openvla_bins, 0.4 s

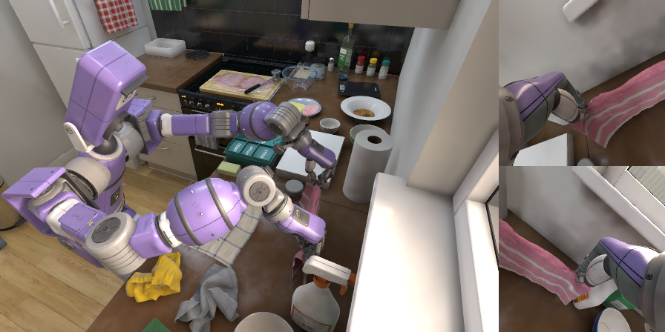R 135 188 665, 10 76 65, 95 12 -28, 0, tips 15 41 124, 21 49 125, 5 47 125, -12 47 122. L 203 48 822, 9 76 65, -95 -12 28, 0, tips 15 -36 125, 21 -48 125, 4 -47 124, -12 -47 122. Base. Camera 754, -5 -75 -66

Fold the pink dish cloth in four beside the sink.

123 126 128 129 127 129 0 128 128 128 128 128 128 128 128 128 128 128 128 123 126 129 128 128 128 0 128 128 128 128 128 128 128 128 128 128 128 128 128 128 128
